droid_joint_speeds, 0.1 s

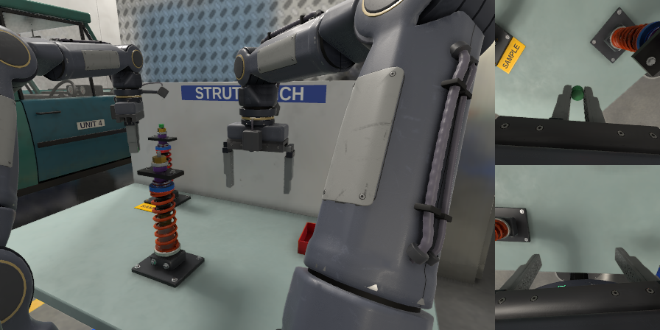R joints -17 30 23 82 -27 84 45, 445 -34 259, 0 0 -100, 0 -100 0, 110. L joints 8 30 8 55 -24 95 -66, 539 341 291, 0 0 -100, -89 -46 0, 18. Torso joints 410. Base. Camera -92 -199 455, 91 32 -27, 33 -95 -1

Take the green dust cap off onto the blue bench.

[0.00, 0.00, 0.00, 0.00, 0.00, 0.00, 0.00, 0.00, 0.27, 0.22, 0.00, 0.24, 0.00, -0.45, -0.44, 1.00, 0.000, 0.000, 0.000, 0.00]
